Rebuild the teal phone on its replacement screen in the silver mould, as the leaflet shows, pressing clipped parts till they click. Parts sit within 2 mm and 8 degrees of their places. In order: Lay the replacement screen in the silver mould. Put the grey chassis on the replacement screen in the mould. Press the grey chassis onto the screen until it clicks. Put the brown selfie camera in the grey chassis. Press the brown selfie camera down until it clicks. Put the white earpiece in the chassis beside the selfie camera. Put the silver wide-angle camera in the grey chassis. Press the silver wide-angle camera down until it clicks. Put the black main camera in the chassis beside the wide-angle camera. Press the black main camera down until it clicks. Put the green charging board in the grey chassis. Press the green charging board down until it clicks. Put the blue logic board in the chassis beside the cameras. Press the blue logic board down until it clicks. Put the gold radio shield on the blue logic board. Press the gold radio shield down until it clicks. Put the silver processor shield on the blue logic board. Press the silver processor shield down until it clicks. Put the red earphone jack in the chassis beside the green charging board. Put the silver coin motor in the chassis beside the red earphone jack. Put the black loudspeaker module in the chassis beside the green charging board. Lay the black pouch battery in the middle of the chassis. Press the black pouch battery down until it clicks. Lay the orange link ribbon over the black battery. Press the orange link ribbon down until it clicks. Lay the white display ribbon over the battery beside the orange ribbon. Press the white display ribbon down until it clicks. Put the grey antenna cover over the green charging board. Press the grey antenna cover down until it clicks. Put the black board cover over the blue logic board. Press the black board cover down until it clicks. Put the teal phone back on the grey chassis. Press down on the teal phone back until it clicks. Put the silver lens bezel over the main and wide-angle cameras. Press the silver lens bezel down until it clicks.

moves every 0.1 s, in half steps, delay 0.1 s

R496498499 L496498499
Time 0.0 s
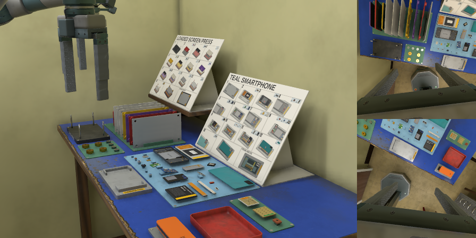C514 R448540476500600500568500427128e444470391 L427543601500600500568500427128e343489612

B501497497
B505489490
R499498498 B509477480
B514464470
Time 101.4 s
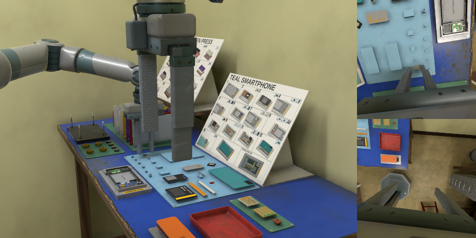C514 R496540386500600500535500406128e460470308 L471612583500600499409500458033e389528601

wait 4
L499498498
hold
hold
L499500498500500500497
L499504498500500500496
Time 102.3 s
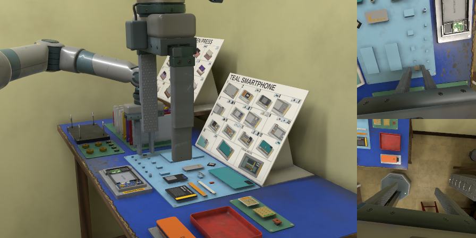C514 R496540386500600500535500406128e460470308 L471612583500600500409500458030e389528601

L499510498500500500497
L499512498
L497514499
L497512499
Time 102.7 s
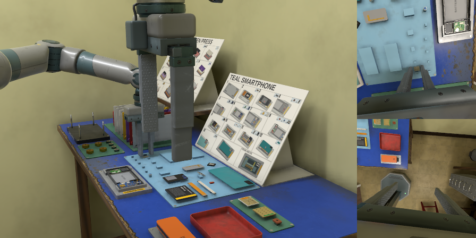C514 R496540386500600500535500406128e460470308 L471614583500600500409500458027e389529601

L497508499
L499504498
L499502498
hold
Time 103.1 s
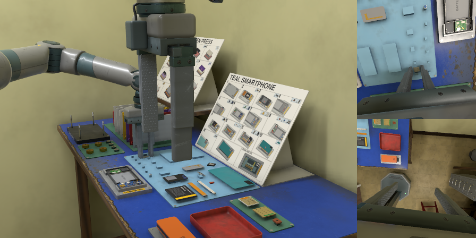C514 R496540386500600500535500406128e460470308 L471615583500600500409500458027e389530601

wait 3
L500498500500500500497
hold
hold
L497498499500500500497
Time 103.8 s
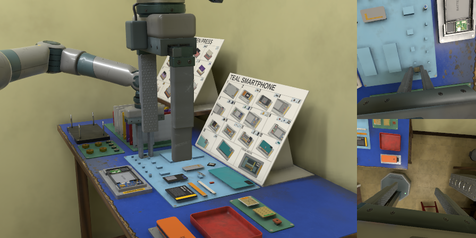C514 R496540386500600500535500406128e460470308 L471616583500600500409500458024e390530601

hold
L497498499500500500497
hold
hold
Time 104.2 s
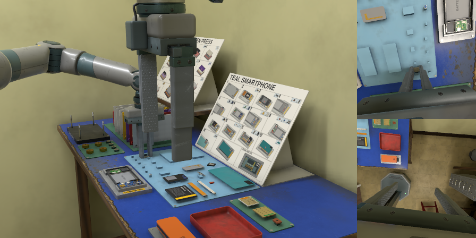C514 R496540386500600500535500406128e460470308 L471615583500600500409500458019e390530601

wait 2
L499484498
L498468494
L496448472
L493440443
L491446408
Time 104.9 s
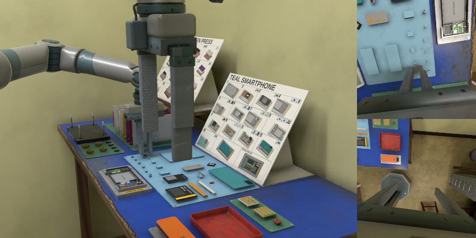C514 R496540386500600500535500406128e460470308 L471610580500600500409500458019e389528601

L491462382e532482493
L489478366e549484487
Re503498503 L487490359e557488487
L486496357e567492481
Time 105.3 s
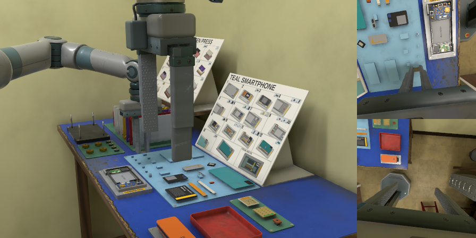C514 R496540386499600500535500406128e460471308 L470605561500600500409500458019e395525600

L485496355
L485500355
L488498356
L487502360
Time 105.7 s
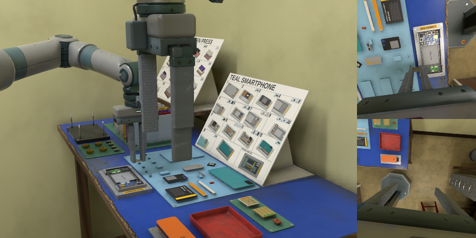C514 R496540386500600500535500406128e459471309 L468605539500600500409500458019e406524596

L488506369
L488514388
L489520408e572508464
L493526439
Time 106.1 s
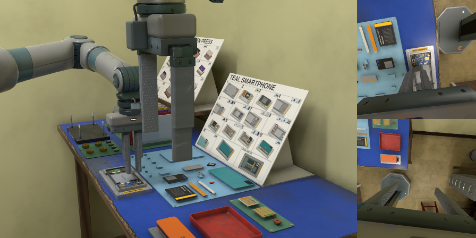C514 R496540385500600500535500406128e459471309 L467607521500600500409500458019e419525590

L494526464
L497520484
hold
hold
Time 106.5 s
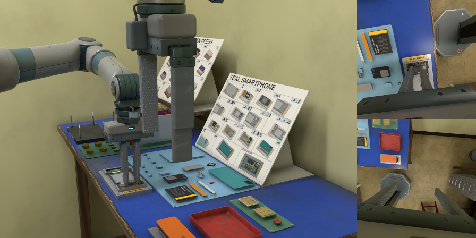C514 R496540385500600500535500406128e460470308 L466610517500600500409500458019e423527588

L497500499
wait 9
L497502503
L497504503
hold
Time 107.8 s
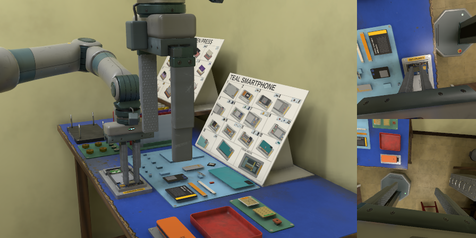C514 R496540385500600500535500406128e460470308 L466611517500600500409500458019e423527588

L496504501
hold
L498500501500500500504
hold
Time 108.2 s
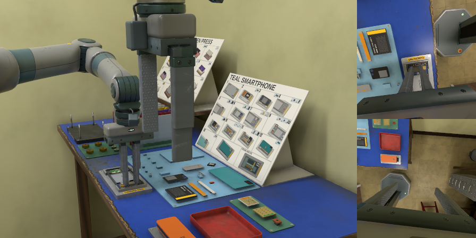C514 R496540385500600500535500406128e460470308 L466611517500600500409500458023e423528589

hold
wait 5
L498496501
L498494501
hold
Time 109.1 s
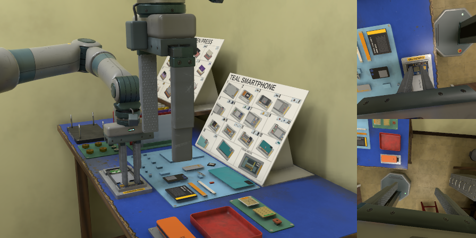C514 R496540385500600500535500406128e460470308 L466611517500600500409500458023e423528589

L496494501500500500476
L496498501
hold
L498504501
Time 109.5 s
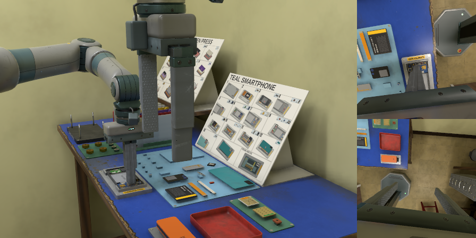C514 R496540385500600500535500406128e460470308 L466611517500600500409500458000e423527589

L498506501
L498508501
L498510501
L498512501
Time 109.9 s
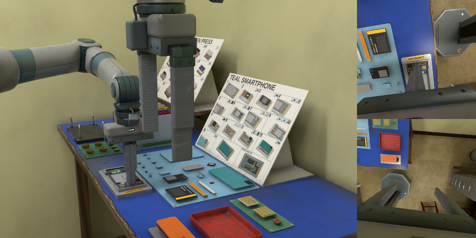C514 R496540385500600500535500406128e460470308 L466611517500600500409500458000e423528589

L498514501
L498514501
hold
hold
hold
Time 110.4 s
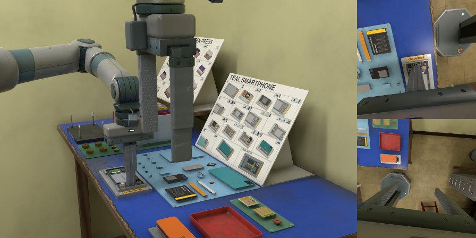C514 R496540385500600500535500406128e460470308 L466612517500600500409500458000e423528589

hold
L498498501500498500500
L505484502500492500500
L536472506500470500500
L571464509501446497520
L604468512502424499500e544482474
L626480515500412500500e557490463
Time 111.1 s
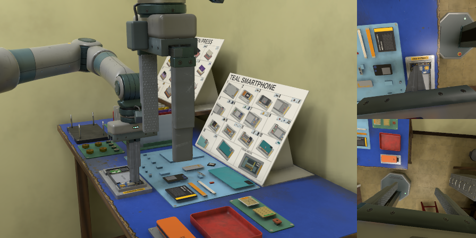C514 R496540386500600500535500406128e460470308 L472608518500600500417500444020e426526587

L639490517500406500500e563492457
L642496518499404498500
L644498518501402497500
L642496518501402497500
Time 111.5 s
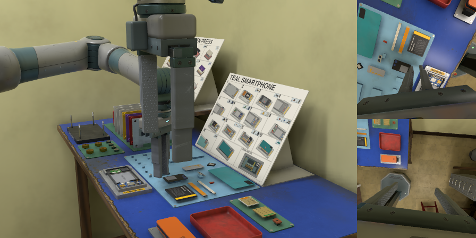C514 R496540385499600500535500406128e459471308 L493607521499600500453499412020e436525580

L639500517501406497500
L631508518501410497500
L611518514501422497500e562518440
L587528514501434497500e550518449
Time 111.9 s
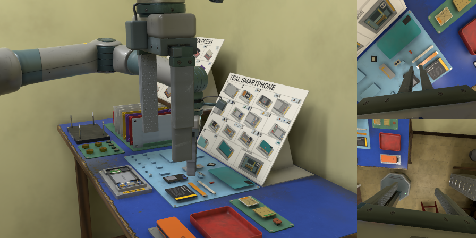C514 R496540385500600500535500406128e459470308 L514607523499600500501500400020e446528571

L556530510501452497500
L532532506501468497500
hold
hold
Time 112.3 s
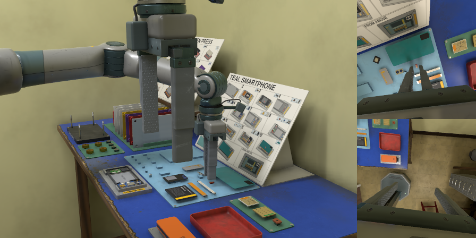C514 R496540385500600500535500406128e460470308 L523612525499600500527500404020e450530566

hold
hold
L498500501
hold
hold
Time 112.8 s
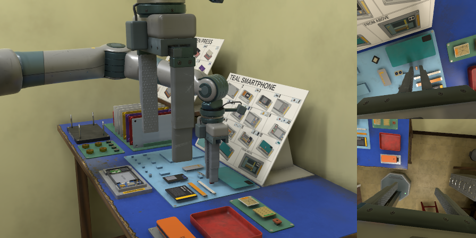C514 R496540385500600500535500406128e460470308 L524613525500600500528500404020e451530566

L498504501500500500497
L498508501500500500496
L498512501500500500497
L498510501
L496508501
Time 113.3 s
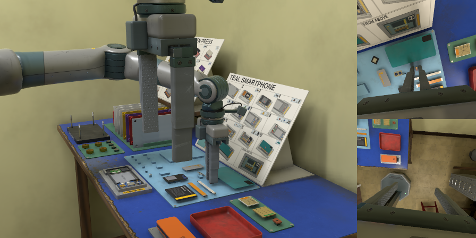C514 R496540385500600500535500406128e460470308 L524614525500600500528500404014e451531566

hold
hold
hold
L498498501500500500497
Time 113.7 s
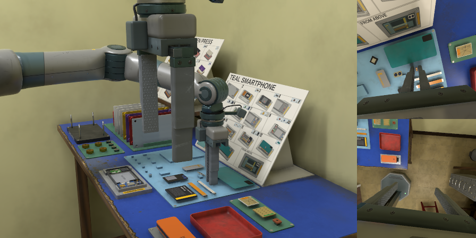C514 R496540385500600500535500406128e460470308 L524615525500600500528500404014e451531566

L498498501500500500496
L498498501500500500497
hold
L498498501499500498497
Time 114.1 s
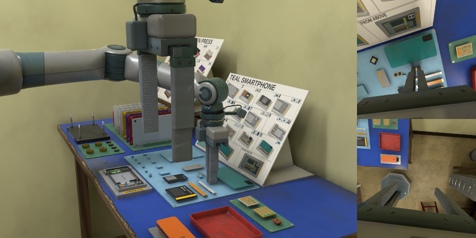C514 R496540385500600500535500406128e460470308 L524615525500600500528501404006e451531566

hold
hold
L498498501500500500508
hold
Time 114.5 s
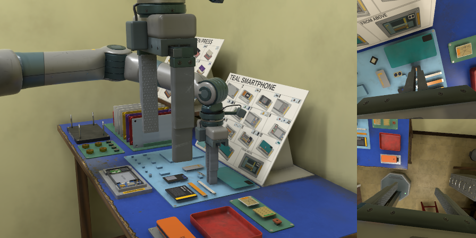C514 R496540385500600500535500406128e460470308 L524615525500600500529500404006e450532566

hold
hold
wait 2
L496484499500504500500
L490466501500512500500
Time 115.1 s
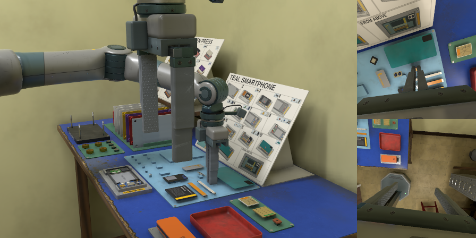C514 R496540385500600500535500406128e460470308 L524615525500600500528500404006e451531566

L467444507500526500500
L439432515500542500500
L404440523498556501500e437462562
L378456528498564501500
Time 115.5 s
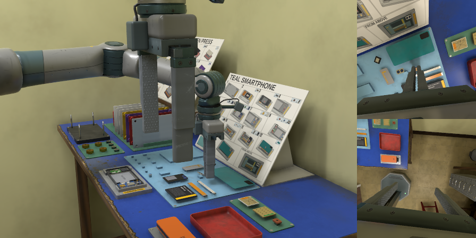C514 R496540385499600500535501406128e460470308 L519608526501600501515501401006e445527571

L363476531499568503500
L354490532499570503500
L352496532499570503500
L351498533499570503500e393496569
